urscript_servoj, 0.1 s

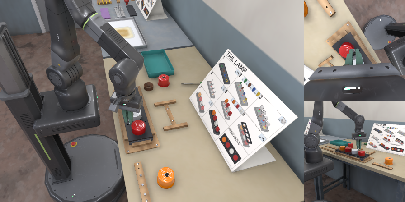R joints 42 22 105 0 53 -101, 295 -302 106, 1 0 -100, -86 51 -1, 8. Torso joints 446. Base. Camera 236 -891 760, 18 70 -69, 97 -25 0
servoj([0.7366, 0.3821, 1.8245, -0.0001, 0.9274, -1.7706])
rq_move(238)
set_torso([0.446])
set_base([0.000, 0.000, 0.0000])

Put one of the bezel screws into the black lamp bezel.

servoj([0.6132, 0.3003, 1.9368, 0.0026, 0.8992, -1.6000])
rq_move(255)
set_base([0.000, 0.000, -0.0003])
